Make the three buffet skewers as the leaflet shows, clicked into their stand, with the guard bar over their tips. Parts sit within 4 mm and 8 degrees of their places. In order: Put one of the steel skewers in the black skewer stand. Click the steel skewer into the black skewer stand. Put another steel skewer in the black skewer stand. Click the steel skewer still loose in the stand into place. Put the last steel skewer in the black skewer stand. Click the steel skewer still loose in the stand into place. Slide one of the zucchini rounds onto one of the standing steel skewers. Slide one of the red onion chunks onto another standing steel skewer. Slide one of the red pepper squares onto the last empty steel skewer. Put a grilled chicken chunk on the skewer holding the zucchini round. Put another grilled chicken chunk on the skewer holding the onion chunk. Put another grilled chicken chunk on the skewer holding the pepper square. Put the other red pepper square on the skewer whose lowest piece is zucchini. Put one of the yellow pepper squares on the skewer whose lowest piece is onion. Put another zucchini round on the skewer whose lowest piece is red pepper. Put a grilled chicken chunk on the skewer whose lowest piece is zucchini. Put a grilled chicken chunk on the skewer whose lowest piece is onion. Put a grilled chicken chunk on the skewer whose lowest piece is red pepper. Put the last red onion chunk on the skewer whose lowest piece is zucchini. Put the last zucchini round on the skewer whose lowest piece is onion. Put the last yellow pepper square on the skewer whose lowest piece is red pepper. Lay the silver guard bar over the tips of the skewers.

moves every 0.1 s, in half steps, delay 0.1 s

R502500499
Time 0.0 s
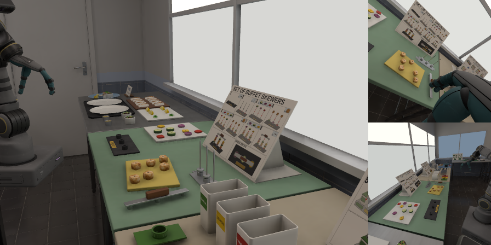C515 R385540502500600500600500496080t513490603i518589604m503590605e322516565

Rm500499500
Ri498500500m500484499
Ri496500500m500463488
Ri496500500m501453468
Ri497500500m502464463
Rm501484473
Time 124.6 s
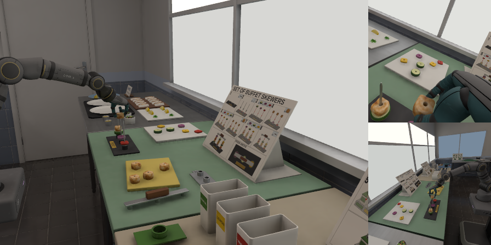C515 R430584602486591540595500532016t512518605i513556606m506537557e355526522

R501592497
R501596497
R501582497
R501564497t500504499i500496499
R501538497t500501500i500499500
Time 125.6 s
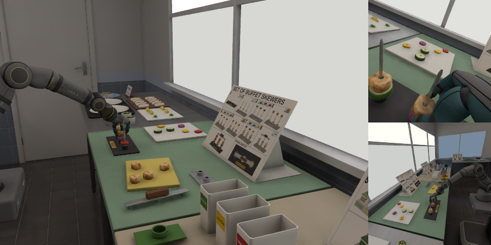C515 R431603601486591540595500532019t513516605i513559606m506537557e360530524

Ri500508500m500500503
Rt500498500m500500504
hold
R499496498i500500499m499500502
R499482498
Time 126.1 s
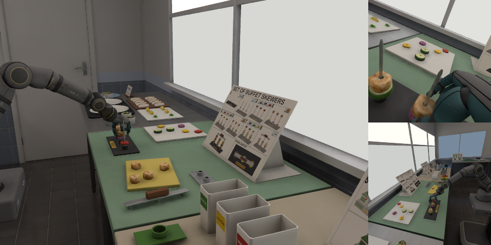C515 R431604601486591540595500532027t513512605i513567606m506537561e360530524

R501460497500502500500m500500501
R506424490500510500500m500500501
R511392478500520500500
R525378453499532498500
R540382425500542500500
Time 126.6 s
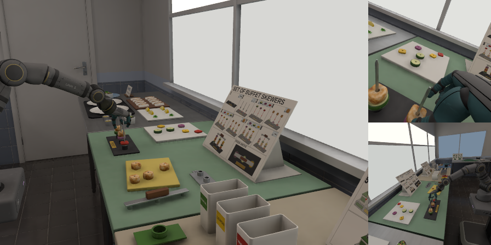C515 R431593600488591541596500527026t513512605i513566605m505536562e356528524

R557410398500548500500
R570440378500550500500
R577476365500552500500
R578500360500552500500
R580520359500552500500e503502501
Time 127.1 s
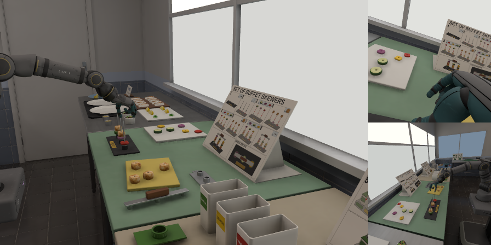C515 R442579581501590543600500498026t513512605i513566605m505537562e350523519

R579534362499552498500
R579544362497552499500
R578548365497552499500
R578552365498552501500
R577554365500552500500
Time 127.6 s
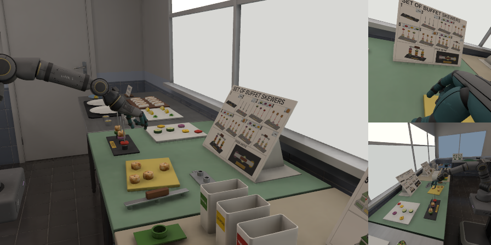C515 R457586555515591540594500465026t513512605i513566605m505537562e352524520

R577556365499552498500
R576556368499552498500
R575558371499550498500
R571560377500548500500
R558556400500536500500
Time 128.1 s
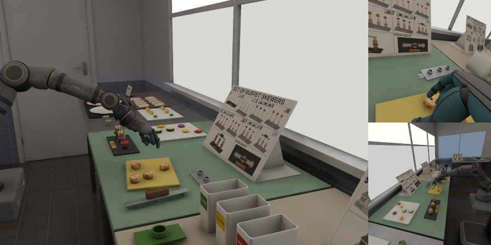C515 R472596531527591533577500437026t513512605i513566605m505537562e361531525

R543548426
R524532456
hold
hold
hold
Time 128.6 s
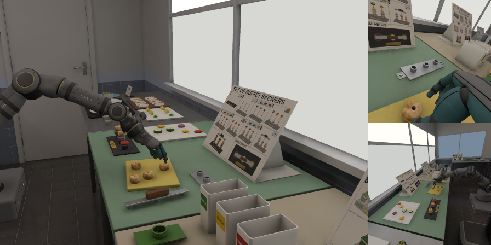C515 R479604519530591529569500427026t513512605i513566605m505537562e370538525

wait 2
R505512502
R510522506
R514534509500498500500
R513538511
R512534510
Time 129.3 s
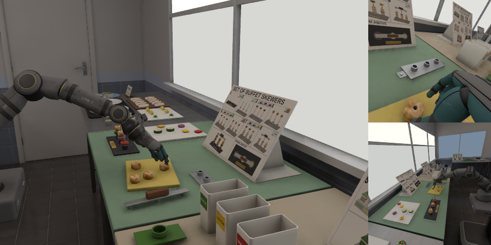C515 R480606519530591529569500427026t513512605i513566605m505537562e371539526

R509528509t500503499i500498500
R507518505t500509499i500495500
Rt500505500
R503506501t500504500i500496500
Rt500503500i500496500
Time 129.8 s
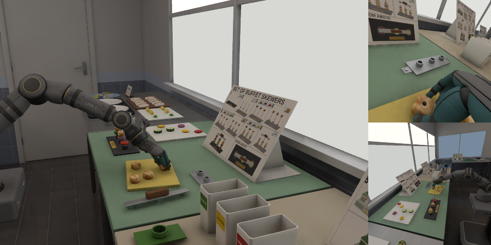C515 R481611521530591529569500428019t513518604i513562605m505537562e374543527

Rt500504500i500496500
Rt500504500i500496500
Rt500502500i500499500
Rt500503499i500497499m500500498
R500496500t500505499i500495499m500500497
R498482501
R496464505500498500500m500500497
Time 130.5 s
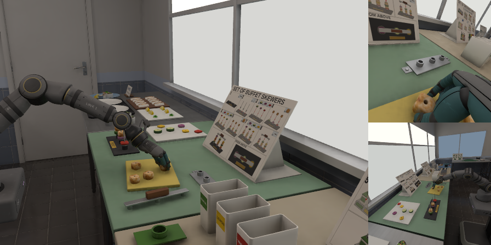C515 R481612521530591529569500428015t513520604i513559605m505537561e374543527

R486440516499486498500
R473426530500472500500
R460420548500458500500
R449424563500450500500
R441432573500446500500
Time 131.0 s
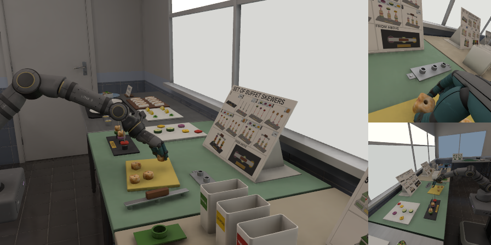C515 R478602525527591532576500435014t513520604i512558605m505537558e369536524

R437440578500444500500
R433448584500444500500
R432452585500444500500
R431456588500444500500
R431460588500444500500
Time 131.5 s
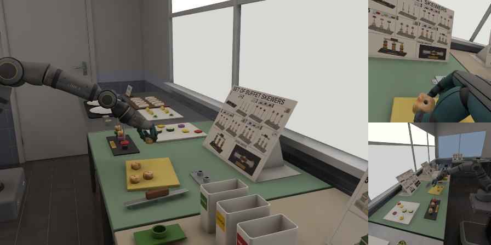C515 R467591540515591539594499465014t513520604i512558605m505537558e361526514

R429462589501444502500
R430466591501444502500
R430468591501444502500
R430468591500444500500
R430470591502446499500
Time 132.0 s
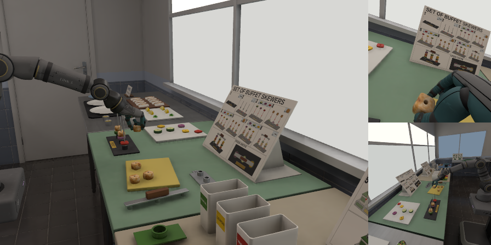C515 R453584557500591542600499500014t513520604i512558605m505537558e356522509

R433470587502448499500
R441476573501460502500
R452480559501474502500
R470488538501486502500
R483492520
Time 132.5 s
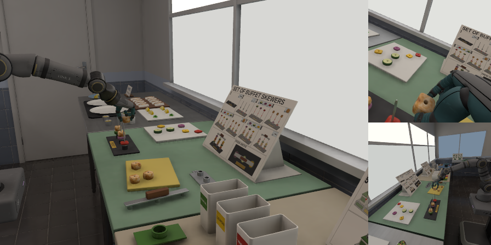C515 R441580572488591540595499530014t513520604i512558605m505537558e354521508

hold
hold
hold
hold
R498500513
R495500525
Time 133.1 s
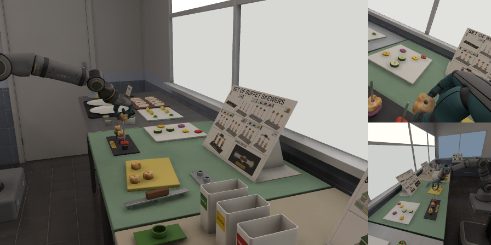C515 R439579575487591540595499533014t513520604i512558605m505537558e354521508

R492502536
R490504537
R492504529
R496506518
R497510508
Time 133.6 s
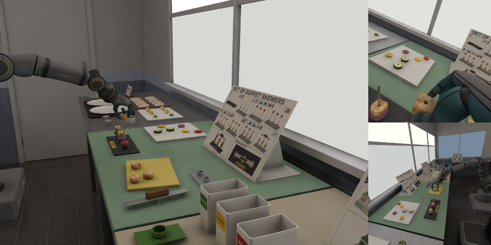C515 R437579580487591540595500533014t513520604i512558605m505537558e354522510

R499516503
R500528500
R502542499
R502562499
R499582498
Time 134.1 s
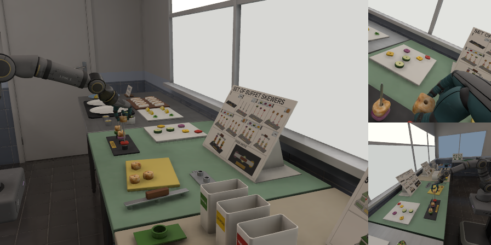C515 R437583581487591540595499532014t513520604i512558605m505537558e355522511

R501596497
R501600497
R501586497
R501562497t499503500i501497500
R499538498t500501500i500499500
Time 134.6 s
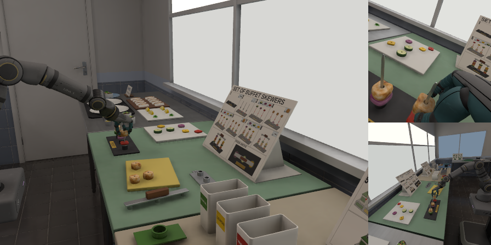C515 R437599581487591540595500533014t513520604i512558605m505537558e360525512

R500520500t500499500i500501500
R500510500i500501500
Rt501498500i500502500
Rt501497500i500502500
Rt500494500i500506500m500500501
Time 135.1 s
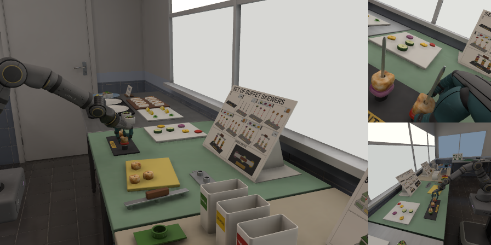C515 R437604581487591540595499532017t512519605i512560605m505537558e363526512

Ri500505500m500500503
hold
Rm500500503
R501496497t500498500i500501500
R501484497t500498500i500502500
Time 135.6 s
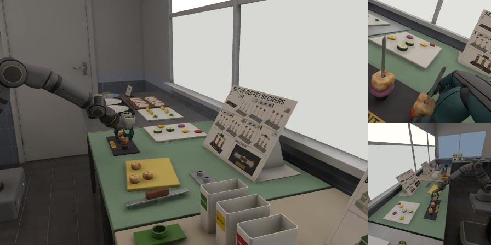C515 R437604581487591540595499532025t512513605i512566605m505536561e363526512

R501468497500502500500m500500501
R500442500500510500500
R499418498500520500500
R497400499500532500500
R499390498500540500500
